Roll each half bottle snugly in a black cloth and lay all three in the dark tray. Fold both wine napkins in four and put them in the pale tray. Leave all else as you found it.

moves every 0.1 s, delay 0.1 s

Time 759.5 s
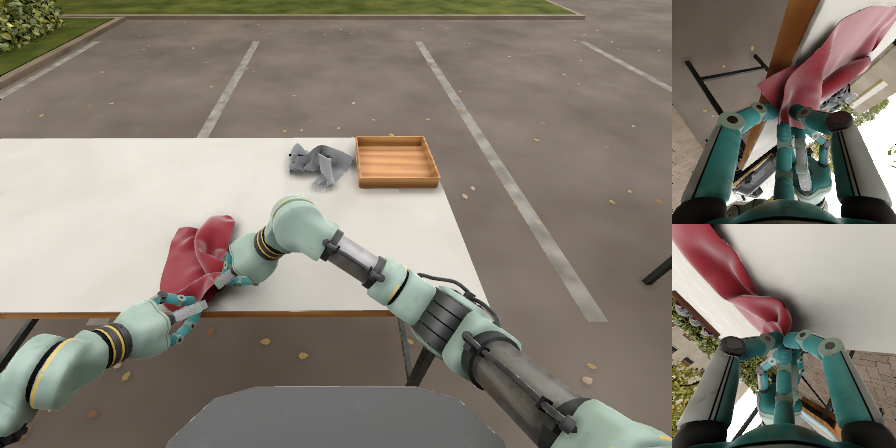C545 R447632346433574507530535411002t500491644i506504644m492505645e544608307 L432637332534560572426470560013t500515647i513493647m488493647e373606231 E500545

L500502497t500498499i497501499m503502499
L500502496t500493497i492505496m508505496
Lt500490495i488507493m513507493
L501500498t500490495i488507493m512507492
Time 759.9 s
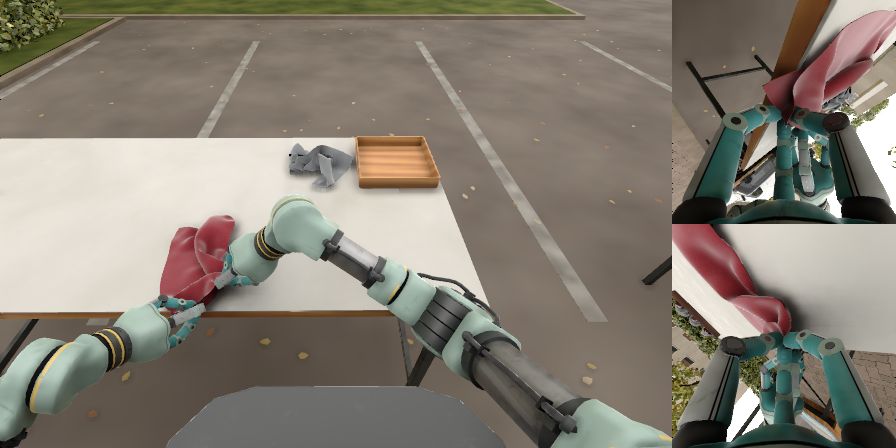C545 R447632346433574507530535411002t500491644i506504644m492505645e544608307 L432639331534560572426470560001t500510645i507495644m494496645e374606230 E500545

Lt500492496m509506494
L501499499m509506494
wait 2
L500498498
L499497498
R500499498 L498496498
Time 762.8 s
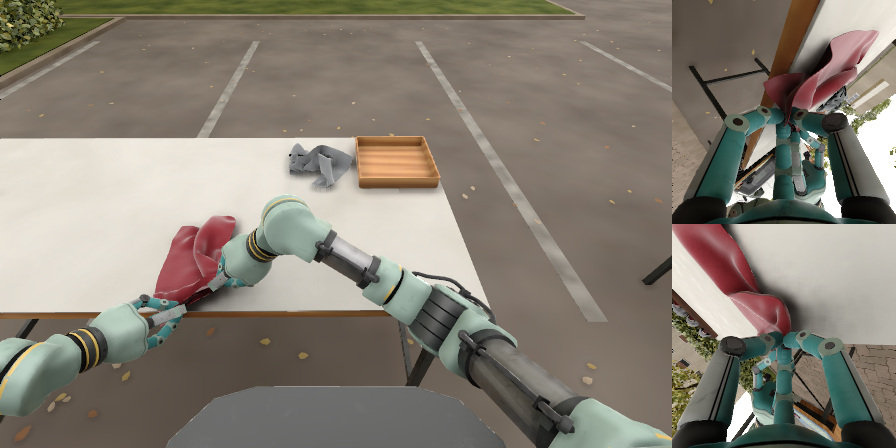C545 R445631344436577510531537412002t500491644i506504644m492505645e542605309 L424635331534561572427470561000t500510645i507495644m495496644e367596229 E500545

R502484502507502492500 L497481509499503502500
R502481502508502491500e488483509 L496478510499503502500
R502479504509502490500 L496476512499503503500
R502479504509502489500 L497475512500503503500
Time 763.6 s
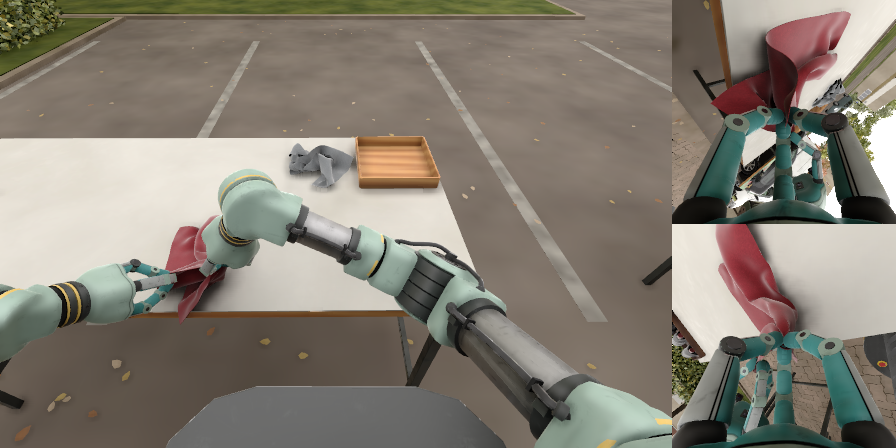C545 R446618348456585529537546419002t500491644i506504644m492505645e536591316 L422620339535564568433467566000t500510645i507495644m495496644e362583242 E500545

R503475506508501498500 L500472516499501501500
R503474507508500499500 L501471517
R503473508508500500500 L501470518
R503472509508500500500 L501470519
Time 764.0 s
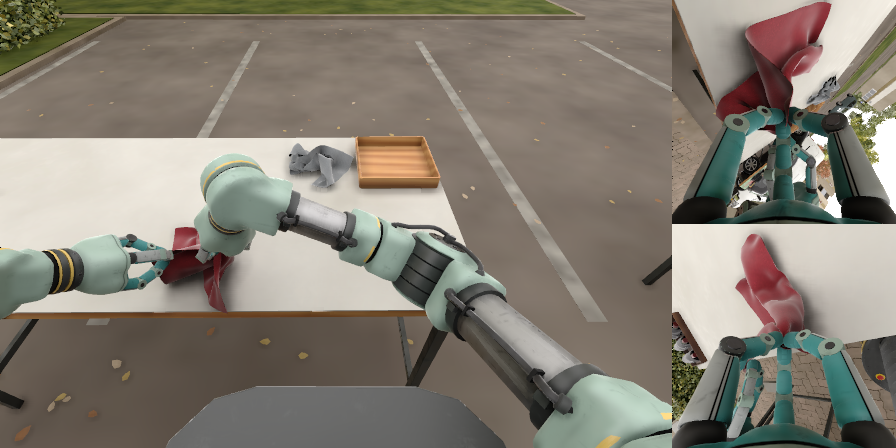C545 R447609351459583538537553424002t500491644i506504644m492505645e536586318 L422610346535565567434466568000t500510645i507495644m495496644e362581250 E500545

R503471509509500500500e498488504 L501470519499500501500
R503471509509500500500e498488504 L501469519
R503471509508500500500e498488504 L501469518
R504470510508500500500 L501468517
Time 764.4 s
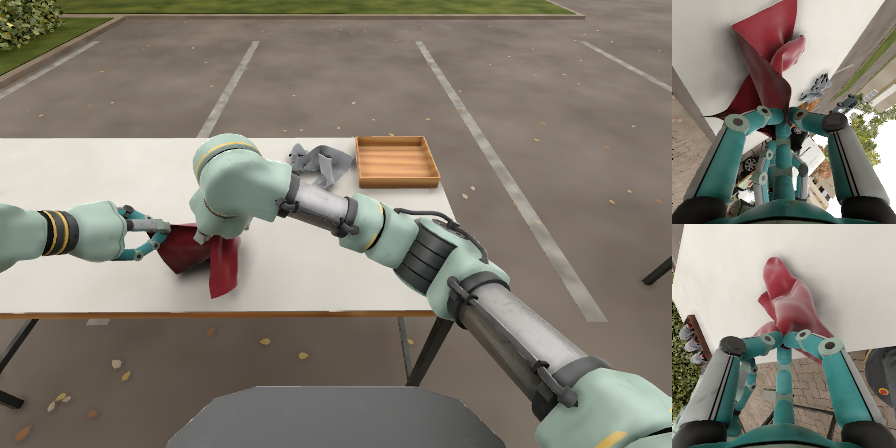C545 R448599355459578547537561430002t500491644i506504644m492505645e535581320 L422600353535566566435467568000t500510645i507495644m495496644e364580260 E500545

R503470510508500500500 L501468516
R503469511508500500500 L501468515
R503469512508500501500 L502468515501500499500
R503467513508500501500 L503467515502500499500
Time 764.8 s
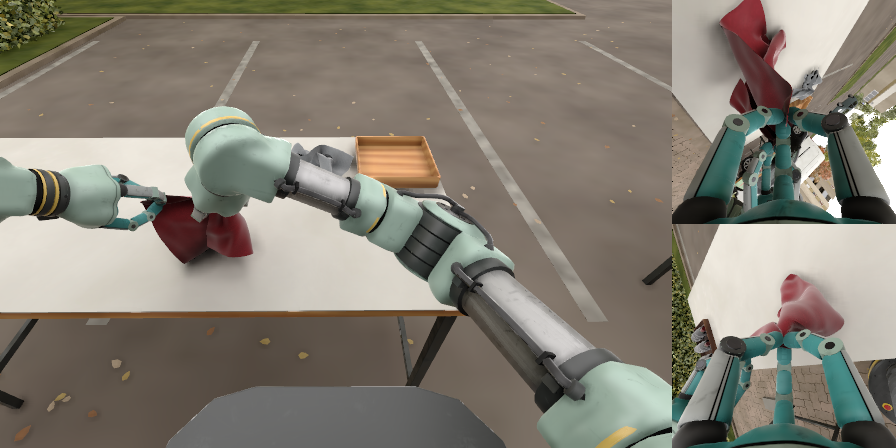C545 R448588359459574554537567436002t500491644i506504644m492505645e535575321 L422588359535566566435467568000t500510645i507495644m495496644e366578268 E500545

R504467514508500500500 L503466516502500499500
R504466514507500500500 L504466515502500499500
R504467514507500500500 L504466514502500499500
R504467513508500501500e496485502 L505467512503500499500
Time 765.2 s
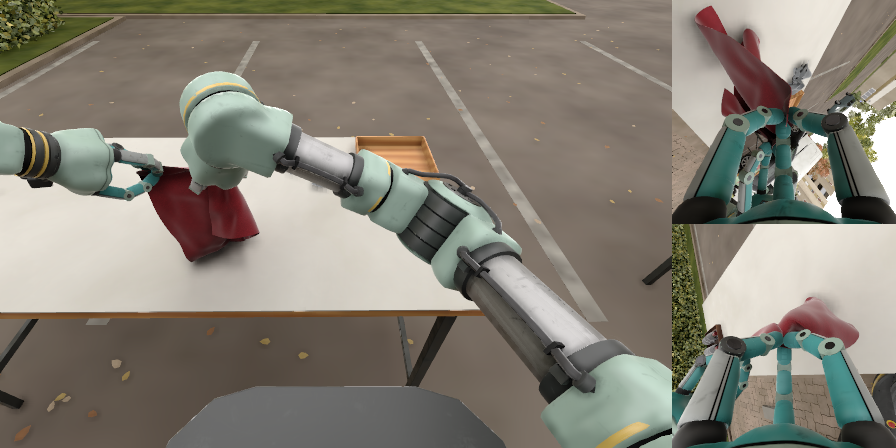C545 R449577365459568561537573443002t500491644i506504644m492505645e536567323 L423577365536564567434466567000t500510645i506495644m495496644e369574277 E500545

R505469511508500500500 L505468510
R506470508508500500500 L506470508503500499500
R508471506507500500500 L508470506
R512471504506500501500 L511471505503500499500
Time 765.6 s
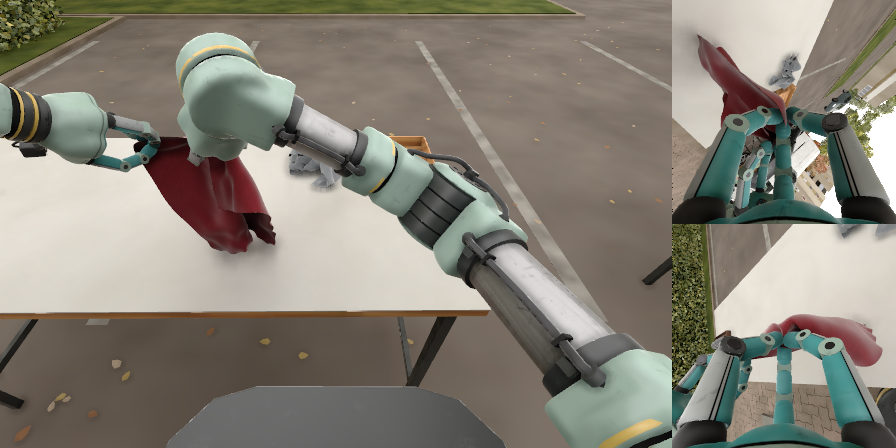C545 R451566370459562567537578450002t500491644i507504644m492505645e536563324 L424566369537562569434465566000t500510645i506495644m495496644e371570283 E500545

R517471503506500501500 L517471504503500499500
R523472503506500500500 L523472503
R528473502506500500500 L528472502503500499500
R532475502506501500500e523494504 L531474502503500498500
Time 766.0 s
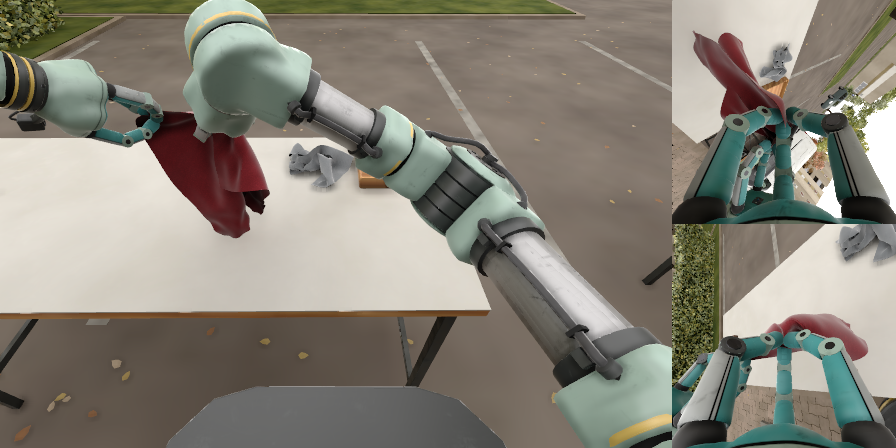C545 R457556372459557571537582456002t500491644i507504644m492505645e542558325 L431556371538560571433464565000t500510645i506495644m495496644e375566290 E500545

R533479501505500500500e524499503 L532479501
R532484500505500500500 L533484500502500499500
R532488500504500500500 L531488499502499499500
R531494499 L531493499502500499500
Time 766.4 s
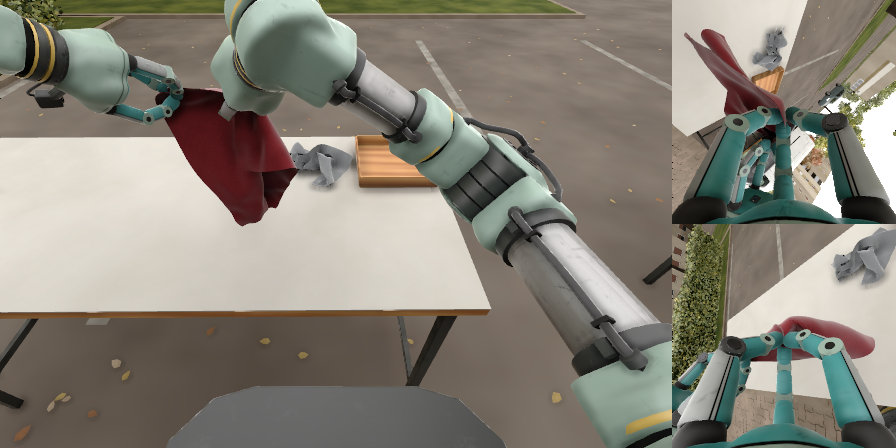C545 R468549372459552575537585462002t500491644i507504644m492505645e551557326 L442549372539557573433463564000t500510645i506495644m495496644e381563297 E500545

R531495498 L531495499
R531496498501500500500 L532495499
R532496499 L532496498501500500500
R533496499e525507498 L533496498
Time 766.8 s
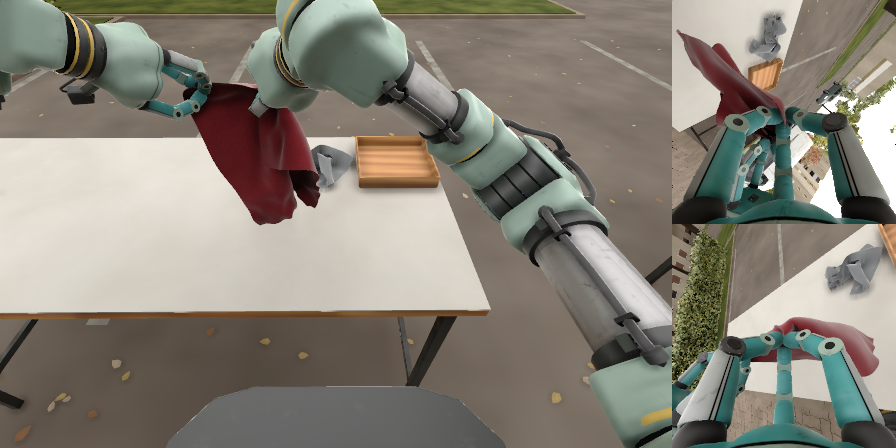C545 R479547372459550576537585463002t500491644i507504644m492505645e562558326 L453547372539555573432463564000t500510645i506495644m495496644e386561303 E500545

R534496499501500500500e525506497 L533496498
R534497498 L534496499501500500500
R535497499 L535496499
R536497499 L536498499501500499500e520493515
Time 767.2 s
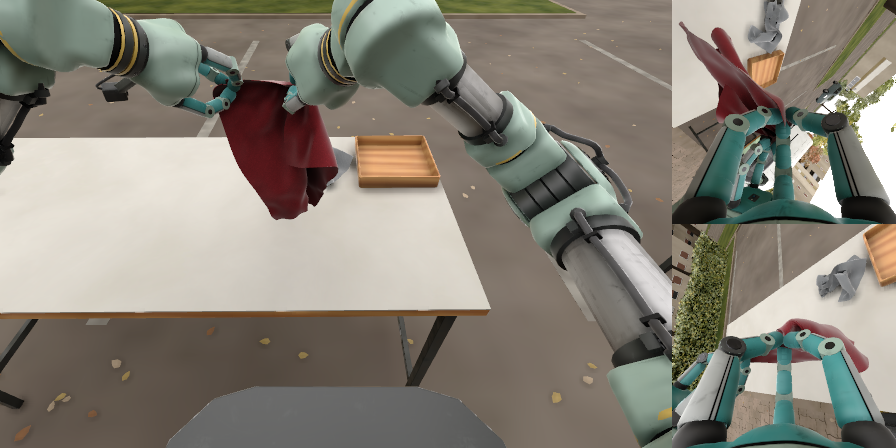C545 R491546372459550576537586464002t500491644i507504644m492505645e572559325 L464546372539555574432463563000t500510645i506495644m495496644e394559309 E500545

R536497499501500500500i488493492 L537498498e520488514
R536498498 L536497498e519485513
R534498498 L534498498e518485512
R531499498 L531498499501500500500e517490511
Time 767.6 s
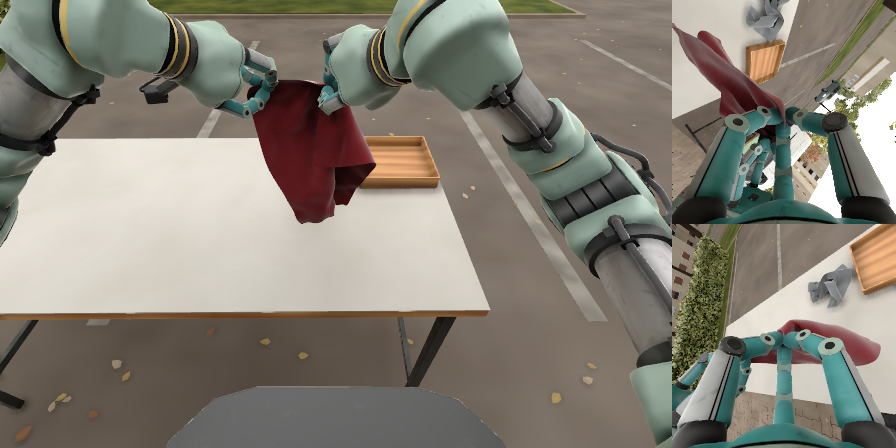C545 R503547372459549577537586465002t500491644i506504644m492505645e583562321 L477547372539554575432463563000t500510645i506495644m495496644e400555314 E500545

R526498499 L526498499e515490510
R521498499 L522499499e511489506
R516498499501500500500 L516499499
R512499498 L511499498
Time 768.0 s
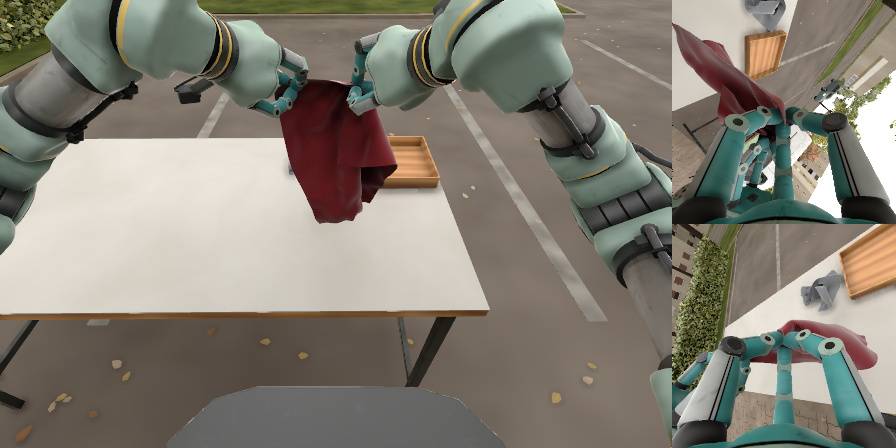C545 R513546373459549577537586465002t500491644i506504644m492505645e590562319 L486546372539553575432462562000t500510645i506495644m495496644e404549316 E500545

R507498498 L506498498
hold
hold
hold
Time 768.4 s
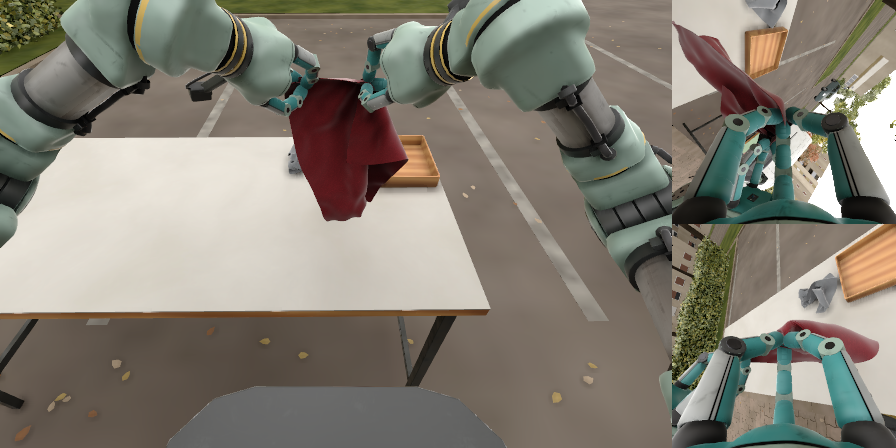C545 R515546372459548577537586466002t500491644i506504644m492505645e592562318 L489546372539553575432462563000t500510645i506495644m495496644e405548317 E500545

hold
R500499499
hold
hold
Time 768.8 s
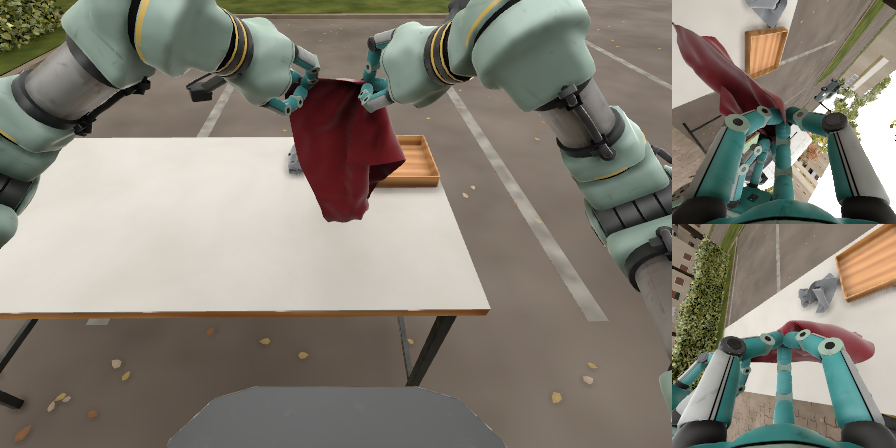C545 R515546373459548577537586466002t500491644i506504644m492505645e592562318 L489546372539553575432462563000t500510645i506495644m495496644e406549317 E500545

hold
hold
hold
hold
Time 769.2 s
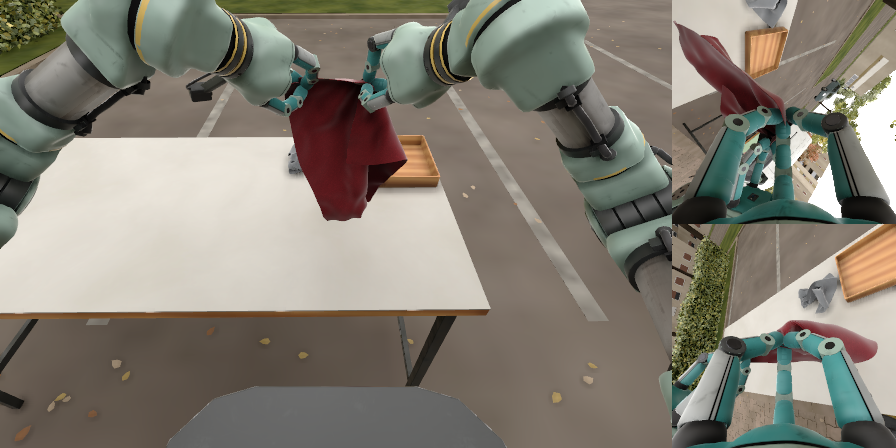C545 R515546373459548577537586466002t500491644i506504644m492505645e592562318 L489546372539553575432462563000t500510645i506495644m495496644e406549317 E500545

hold
hold
hold
hold
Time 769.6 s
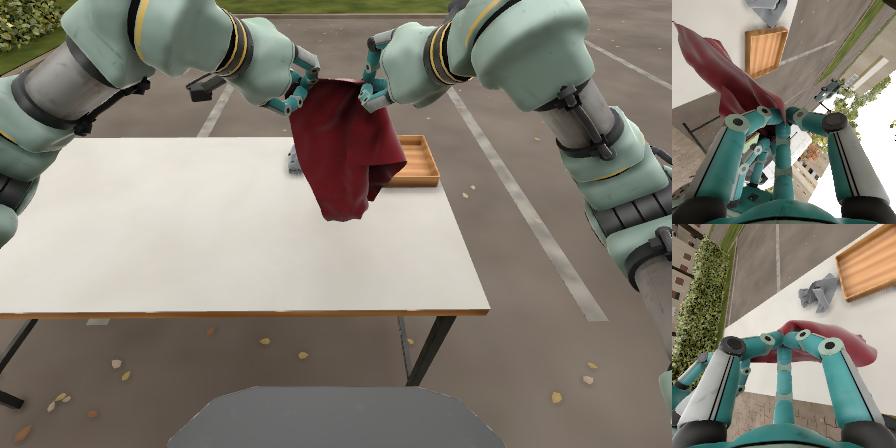C545 R515546373459548577537586466002t500491644i506504644m492505645e592562318 L489546372539553575432462563000t500510645i506495644m495496644e406549317 E500545

hold
hold
hold
hold
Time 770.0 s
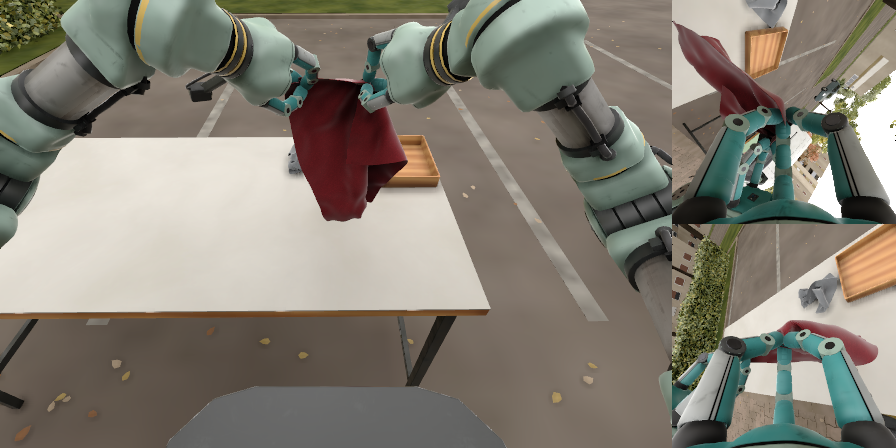C545 R515546373459548577537586466002t500491644i506504644m492505645e592562318 L489546372539553575432462563000t500510645i506495644m495496644e406549317 E500545

hold
hold
hold
hold
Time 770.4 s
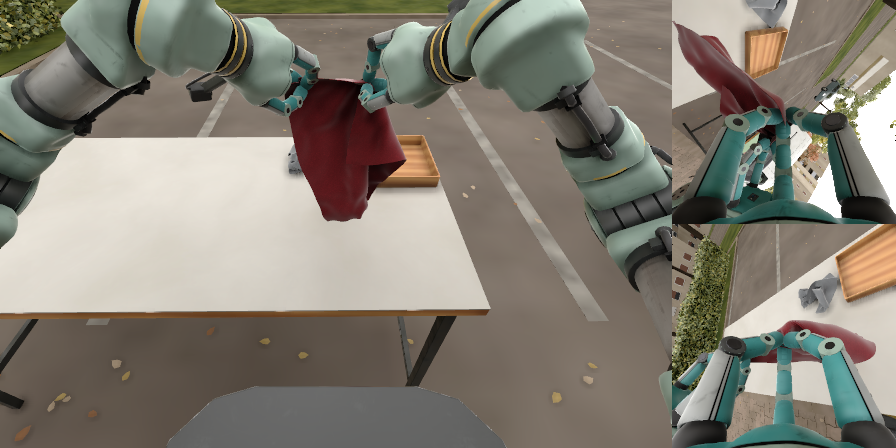C545 R515546373459548577537586466002t500491644i507504644m492505645e592562318 L489546372539553575432462563000t500510645i506495644m495496644e406549317 E500545

hold
hold
hold
hold
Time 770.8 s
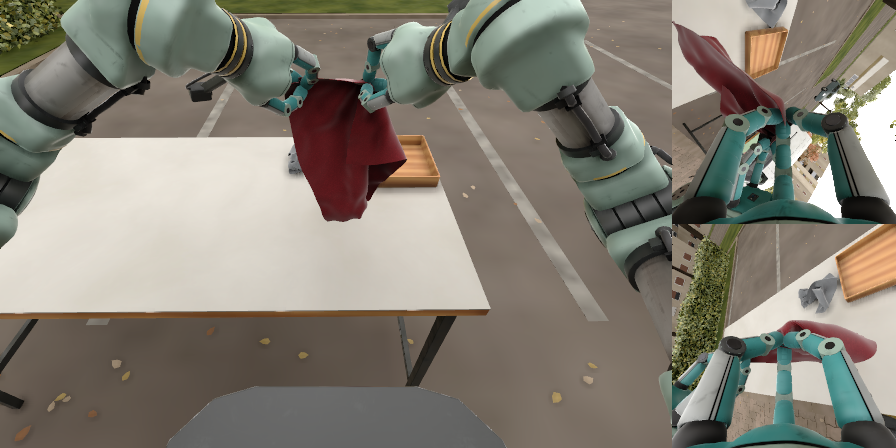C545 R515546373459548577537586466002t500491644i507504644m492505645e592562318 L489546372539553575432462563000t500510645i506495644m495496644e406549317 E500545

hold
hold
hold
hold
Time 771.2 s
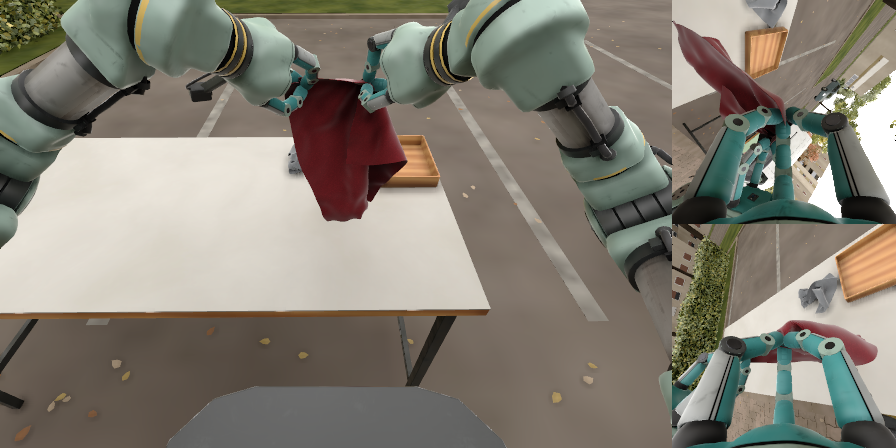C545 R515546373459548577537586466002t500491644i506504644m492505645e592562318 L489546372539553575432462563000t500510645i506495644m495496644e406549317 E500545

hold
R499498498501500500500 L500496498
R498498498502499501500 L500492498
R496499497503498501500 L501488498
R495499497504497501500 L501485499
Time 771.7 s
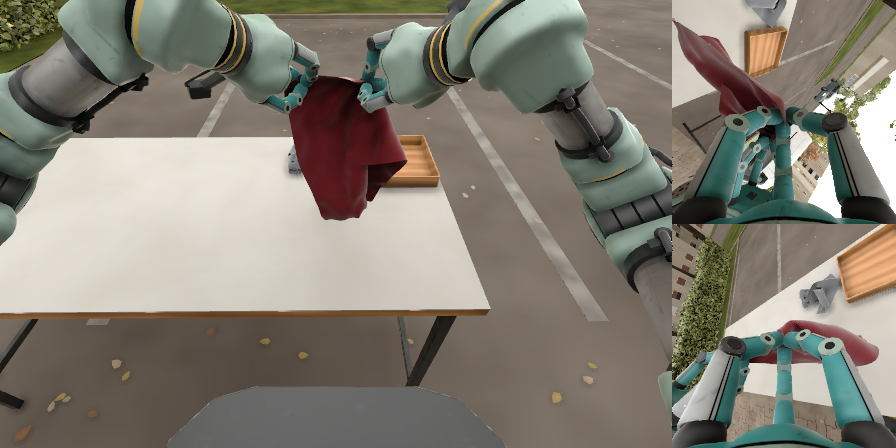C545 R514546372458547578537587467002t500491644i507504644m492505645e592564318 L489544372539553575432462563000t500510645i506495644m495496644e406547317 E500545

R493498497505496502500 L502481499
R493498497506495502500 L503477499
R492499496507495503500 L503475498500500499500
R492499496507495503500e494522497 L503475498
